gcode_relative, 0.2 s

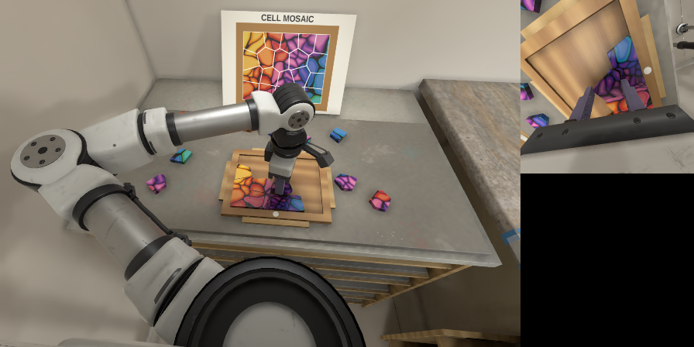R 586 -18 65, 0 0 -100, -97 23 0, 49. Base. Head 5 53. Camera 244 7 547, 60 5 -80, 9 -100 0

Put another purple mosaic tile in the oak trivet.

G91 G1 X-0.4 Y0.3 Z-0.5 A0.0 B0.0 C0.0 S44.1
